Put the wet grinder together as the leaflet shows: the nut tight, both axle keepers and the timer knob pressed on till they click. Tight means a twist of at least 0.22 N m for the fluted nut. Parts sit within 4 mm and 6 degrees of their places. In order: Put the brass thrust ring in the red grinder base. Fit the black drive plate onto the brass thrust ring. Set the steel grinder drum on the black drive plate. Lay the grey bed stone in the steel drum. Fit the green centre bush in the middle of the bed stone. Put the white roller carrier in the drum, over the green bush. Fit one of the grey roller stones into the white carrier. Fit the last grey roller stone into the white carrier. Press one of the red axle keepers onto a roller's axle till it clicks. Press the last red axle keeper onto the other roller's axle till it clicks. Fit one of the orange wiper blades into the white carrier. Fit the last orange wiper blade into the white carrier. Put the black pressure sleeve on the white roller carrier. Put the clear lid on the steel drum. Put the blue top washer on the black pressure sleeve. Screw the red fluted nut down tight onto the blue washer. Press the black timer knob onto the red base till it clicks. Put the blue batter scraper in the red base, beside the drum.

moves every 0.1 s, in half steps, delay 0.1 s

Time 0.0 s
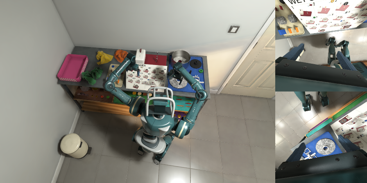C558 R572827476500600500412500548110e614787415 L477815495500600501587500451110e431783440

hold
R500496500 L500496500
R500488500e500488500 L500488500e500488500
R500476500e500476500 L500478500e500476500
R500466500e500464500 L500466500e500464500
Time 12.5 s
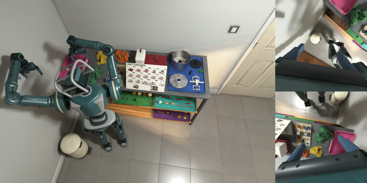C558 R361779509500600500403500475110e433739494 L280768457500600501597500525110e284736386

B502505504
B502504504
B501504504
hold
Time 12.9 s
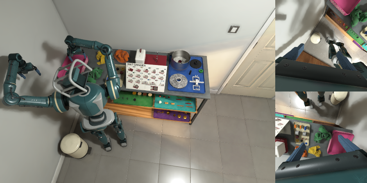C558 R357779510500600500404500473110e429739495 L276768456500600501596500526110e282736384

B501502502
hold
hold
hold
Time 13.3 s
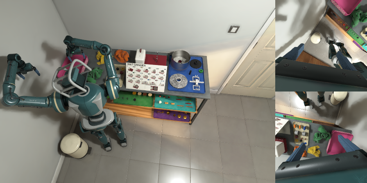C558 R356779510500600500404500473110e428739495 L275768456500600501596500527110e281736384

hold
hold
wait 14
E498501
E486502
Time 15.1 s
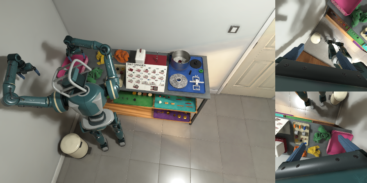C558 R356779510500600500404500473110e428739495 L275768456500600501596500527110e281735384

E463504
E434506
E404509
E377512
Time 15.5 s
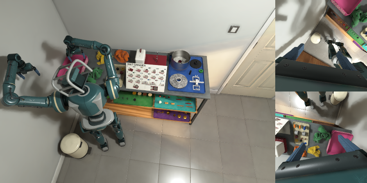C558 R356779510500600500404500473110e428739495 L275768456500600501596500527110e281735384

E354514
E337516
E329516
E327516
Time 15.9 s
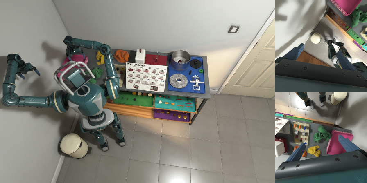C558 R356779510500600500404500473110e428739495 L275768456500600501596500527110e281735384

E333516
E346515
E365513
E391511
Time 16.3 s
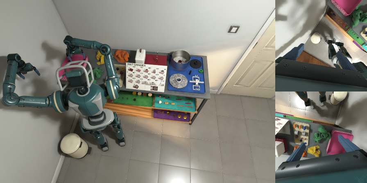C558 R356779510500600500404500473110e428739495 L275768456500600501596500527110e281736384

E421508
E453505
hold
hold
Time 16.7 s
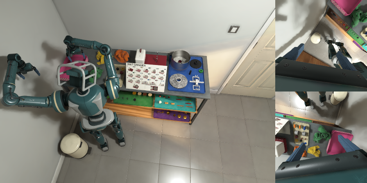C558 R356779510500600500404500473110e428739495 L275768456500600501596500527110e281735384

hold
hold
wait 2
R514516511502508499460
R527536521506516498460
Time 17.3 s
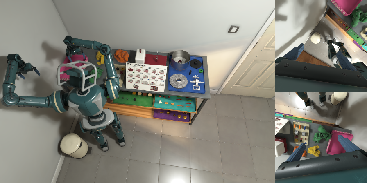C558 R356779510500600501404500473110e429739495 L275768456500600501596500527110e281735384

R544556535510526499460
R552566541512532499460
R557572546512536497464
R557574546513536496500e542508508
